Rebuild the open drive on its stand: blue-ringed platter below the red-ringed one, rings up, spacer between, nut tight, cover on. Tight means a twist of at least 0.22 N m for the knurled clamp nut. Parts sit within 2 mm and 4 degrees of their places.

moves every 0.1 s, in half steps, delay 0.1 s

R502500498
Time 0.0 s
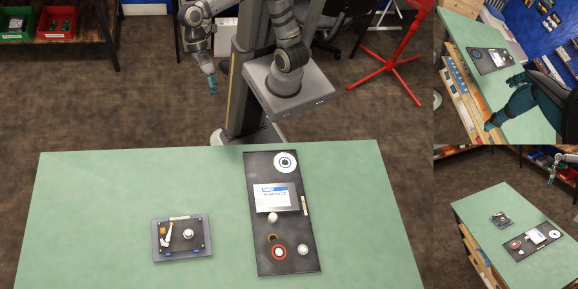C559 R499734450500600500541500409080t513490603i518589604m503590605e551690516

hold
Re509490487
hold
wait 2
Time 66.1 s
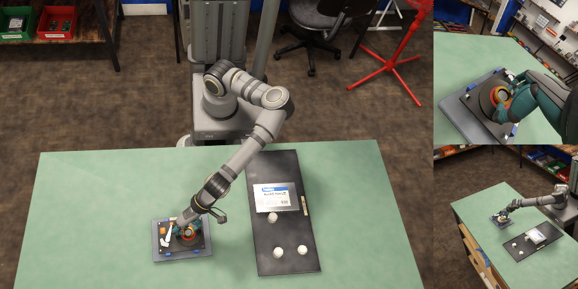C559 R486784338505597478405498470017t514518591i514558591m505537556e553722420

R500502500500524500500m500501498
R502502500500538500500
R502502500500546500500
R502502502500550500500
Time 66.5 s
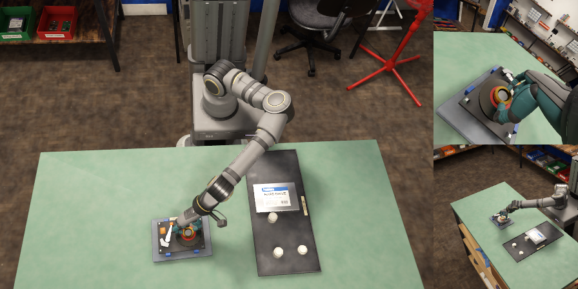C559 R486784338502597477401498483017t512518590i514558591m505538554e555726419

R502502502502550500500
R504502502502550500500
R504502500500550500500
R504502500500550502500
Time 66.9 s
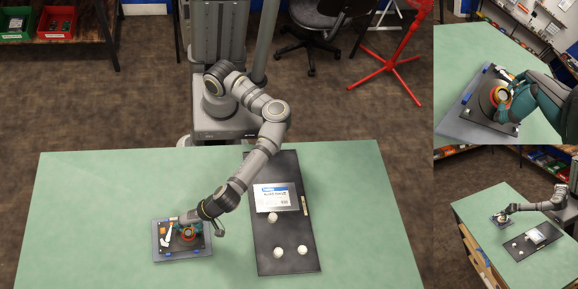C559 R486784338496597478401498512017t512519590i514559591m505538553e554734416

R504500500500550500500
R502500500500540500500
R502500500500526500500
hold
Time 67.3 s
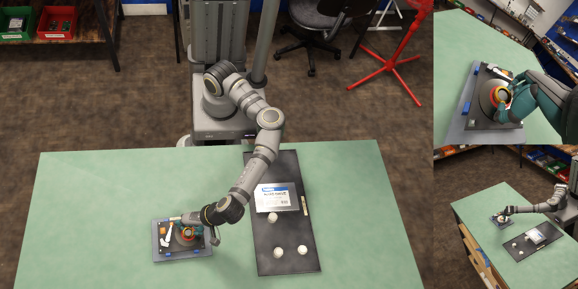C559 R487784338490597480407498538017t513519590i514559592m505538553e550738412

Rt502503500m500500499
hold
hold
Rt500502500i500497499
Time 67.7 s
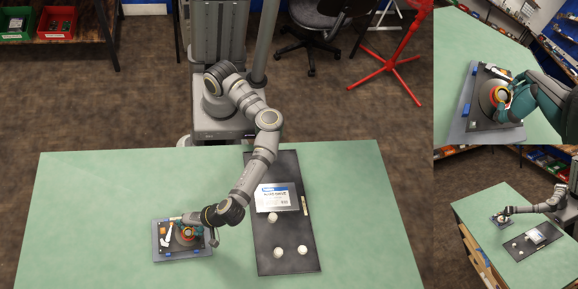C559 R487784338489597480409498540017t514519591i514559592m505538553e549738411

Rt499500500i500499500m500500501
Rt499499500i500501500
Rt499498500i500501500
Rt499497500i500502500
Rt499496500i500502500
Rt498492500i499508499m500499503
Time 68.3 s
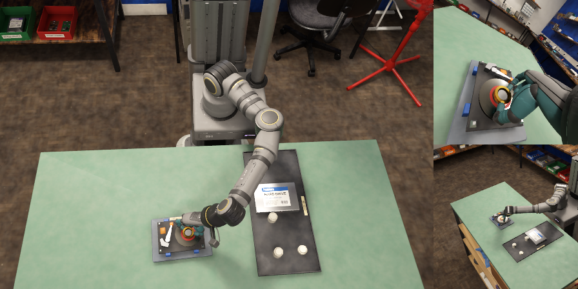C559 R487784338489597480409498540019t513517590i514561592m505538553e549738411

Rt498492500i499508499m500500505
R498502500t498493500i499505500m500500505
Rt500495500m500500505
R498494500t501496499m500499504e500506498
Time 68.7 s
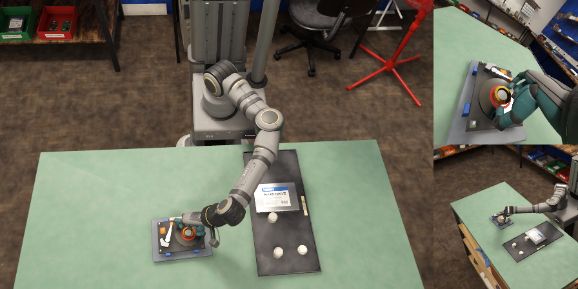C559 R487784338489597480409498540030t511510591i513568591m505537558e549738411

R500480498t502500500i500499500
R498474498t502500502i500500502m500500502
R498478500t503497508i499505509
Rt500491513i500512513
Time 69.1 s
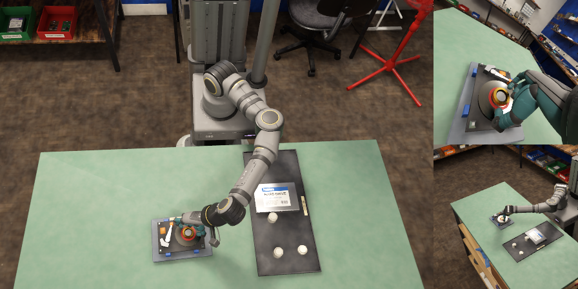C559 R487781338489597480409498540031t513508591i513568592m505536562e549738411

Rt499489511i500510511
Rt501492506
Rt500497502i500503502
Rt499499500
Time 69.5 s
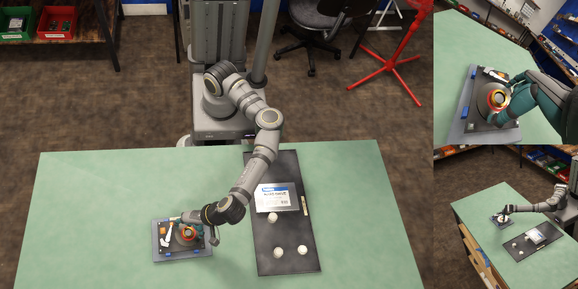C559 R487780338489597480409498540048t513498604i512580605m505537562e549738411

Ri500502500
R496500498508500497500t499499500
R488500497520500496500
R479498496529500493500
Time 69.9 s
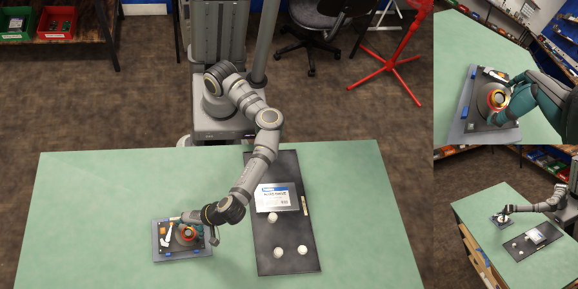C559 R487780338489598481409498540049t512497604i512582606m505537562e548738411

R475498497535502492500
R471498491532496495500
R464498482520488498500
R458500480510478499500
